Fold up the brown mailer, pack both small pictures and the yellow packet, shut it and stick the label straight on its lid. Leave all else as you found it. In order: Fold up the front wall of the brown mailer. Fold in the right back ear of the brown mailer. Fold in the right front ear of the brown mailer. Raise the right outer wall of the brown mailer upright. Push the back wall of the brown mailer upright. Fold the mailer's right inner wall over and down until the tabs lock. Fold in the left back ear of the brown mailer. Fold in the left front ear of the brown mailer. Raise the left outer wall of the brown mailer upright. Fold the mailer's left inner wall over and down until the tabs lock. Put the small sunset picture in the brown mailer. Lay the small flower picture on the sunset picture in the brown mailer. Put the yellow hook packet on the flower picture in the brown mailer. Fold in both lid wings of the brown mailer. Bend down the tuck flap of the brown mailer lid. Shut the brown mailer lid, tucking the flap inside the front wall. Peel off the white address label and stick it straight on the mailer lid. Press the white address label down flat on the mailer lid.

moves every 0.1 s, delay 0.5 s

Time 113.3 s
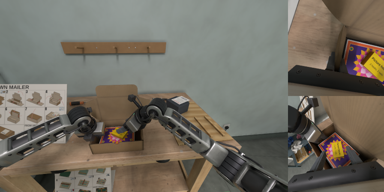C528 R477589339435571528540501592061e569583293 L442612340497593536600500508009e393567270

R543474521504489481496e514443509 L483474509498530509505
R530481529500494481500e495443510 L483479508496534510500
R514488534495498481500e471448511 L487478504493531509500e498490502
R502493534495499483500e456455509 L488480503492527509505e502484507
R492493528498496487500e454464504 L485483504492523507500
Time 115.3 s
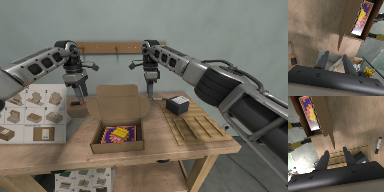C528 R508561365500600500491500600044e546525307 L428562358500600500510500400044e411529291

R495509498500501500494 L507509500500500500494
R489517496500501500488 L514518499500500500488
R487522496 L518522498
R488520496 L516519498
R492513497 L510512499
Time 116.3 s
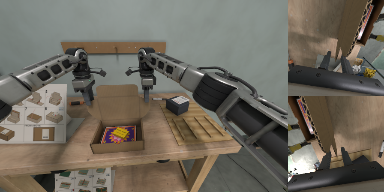C528 R504569363500600500492500600032e547530308 L435569357500600500509500400032e412533292

hold
R500500500500502500500 L500500500500498500500
R499500498501508500500 L501500498500492500500
R499500496501515500500 L501500496500485500500
R499500494501519500500 L502500494500481500500
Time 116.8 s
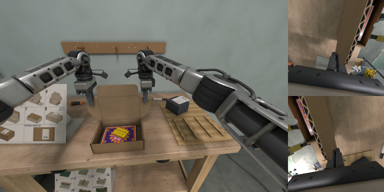C528 R503570363500600500492500600002e547530308 L436570357500600500508500400002e412534292

R498500494500520500500 L502500494500480500500
R498501493500520500500 L503500494500480500500
R498501493500520500500 L503500494500480500500
R498501493500519500500 L503501494500480500500e494495496
R498501494500519500500 L503501495500480500500
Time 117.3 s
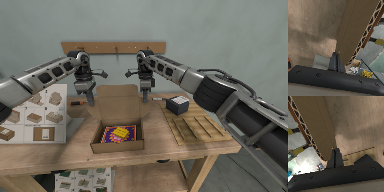C528 R503570362500600500503500600002e548531308 L436570357500600500519500402002e411534291

R497501494500520501500 L504501495500480500500
R496501494501520501500 L504501496500480499500
R496501494501520501500 L504501496501481499500
R496501495501519501500 L504501496501481499500
R496501495501519501500 L505501496501480500500
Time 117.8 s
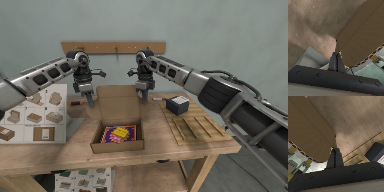C528 R503570359500600500538500592002e552532308 L437571353500600501553501415002e408534290

R496501495501520501500 L505501496501480499500
R496501495502520501500 L505501496501480499500
R495502496502519502500 L505501496502480499500
R495502496503519502500 L505502496503481499500
R495502496503519502500 L505502497503481498500
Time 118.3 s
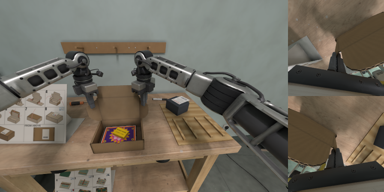C528 R501571356500600502569498573002e554533309 L439571351500600503579502439002e405534288

R495502496503519502500 L505502497503481498500
R495502497503519503500 L505502497503480498500
R495502496503519503500 L505502497503480498500
R496502496504519503500 L505502497504482498500
R497504494508515502500 L503504494508486499500
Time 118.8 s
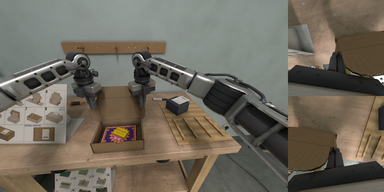C528 R499571353499600506590498544002e556534309 L442571349500600507596502471002e403535287

R499507491512509502500 L502506491512491500500
R501509487515504502500 L501509487515496501500
R502510486517501502500 L500510486517499502500
R502512486519499501500 L500512486518500502500
R502513486519499501500 L500513486519501502500
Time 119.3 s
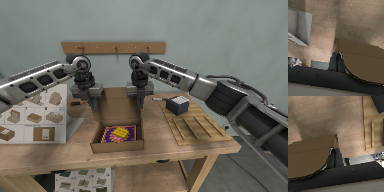C528 R496572351499599512599500510002e558535309 L444572347499599513600500506002e401537285

R502513487519499501500 L499513486518501503500
R502512488517499501500 L499512488517501502500
R502508492511500500500 L500508492510500501500
hold
hold
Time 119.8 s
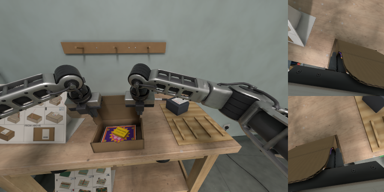C528 R496576344497591541600502504002e568539308 L446576340497591541599498513002e390541276

hold
R501500501500500500516
hold
L500500500500500500500
hold
